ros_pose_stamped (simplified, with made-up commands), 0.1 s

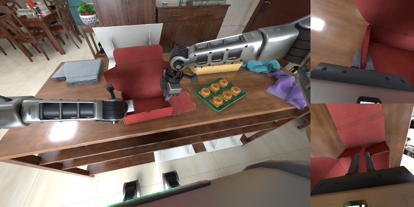R 451 -142 71, 16 8 -98, -99 1 -16, 19. L 461 75 31, 66 2 -75, 3 -100 0, 9. Base. Head -12 50. Camera 111 -15 441, 63 -13 -77, -20 -98 0
right_pose: {position: {x: 0.4510, y: -0.1420, z: 0.0705}, orientation: {x: -0.702, y: 0.707, z: -0.028, w: 0.084}}
right_gripper: {position: 0.0190}
left_pose: {position: {x: 0.4607, y: 0.0747, z: 0.0311}, orientation: {x: -0.934, y: -0.015, z: -0.356, w: 0.006}}
left_gripper: {position: 0.0095}
base: {forward: 0.0000, left: 0.0000, turn_left: 0.000}
head: {pan: -0.202, tilt: 0.878}

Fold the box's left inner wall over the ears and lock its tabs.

right_pose: {position: {x: 0.4505, y: -0.1431, z: 0.0611}, orientation: {x: -0.701, y: 0.708, z: -0.026, w: 0.079}}
right_gripper: {position: 0.0198}
left_pose: {position: {x: 0.4623, y: 0.0749, z: 0.0107}, orientation: {x: -0.933, y: -0.013, z: -0.359, w: 0.004}}
left_gripper: {position: 0.0083}
base: {forward: 0.0000, left: -0.0001, turn_left: 0.000}
head: {pan: -0.200, tilt: 0.878}
